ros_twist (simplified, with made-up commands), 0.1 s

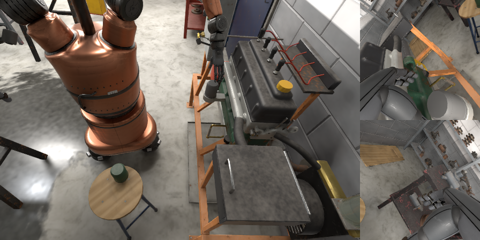R 510 -125 985, 0 0 -100, 100 0 0, 81, tips 13 -10 103, 18 89 104, 3 90 105, -11 90 102. L 180 550 763, -1 0 -100, -100 5 1, 81, tips 13 16 100, 17 -96 100, 3 -97 101, -10 -98 97. Camera 835 194 1303, -59 18 -79, 23 97 5

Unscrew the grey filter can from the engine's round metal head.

right_twist: {linear: {x: 0.000, y: 0.000, z: 0.000}, angular: {x: 0.00, y: 0.00, z: 0.00}}
right_gripper: {position: 0.081}
right_thumb: {thumb_x: 0.000, thumb_y: 0.000, thumb_z: 0.000}
right_index: {index_x: 0.000, index_y: 0.000, index_z: 0.000}
right_middle: {middle_x: 0.000, middle_y: 0.000, middle_z: 0.000}
right_ring: {ring_x: 0.000, ring_y: 0.000, ring_z: 0.000}
left_twist: {linear: {x: 0.008, y: 0.004, z: -0.035}, angular: {x: 0.00, y: 0.00, z: 0.00}}
left_gripper: {position: 0.081}
left_thumb: {thumb_x: 0.000, thumb_y: 0.000, thumb_z: 0.000}
left_index: {index_x: 0.000, index_y: 0.000, index_z: 0.000}
left_middle: {middle_x: 0.000, middle_y: 0.000, middle_z: 0.000}
left_ring: {ring_x: 0.000, ring_y: 0.000, ring_z: 0.000}
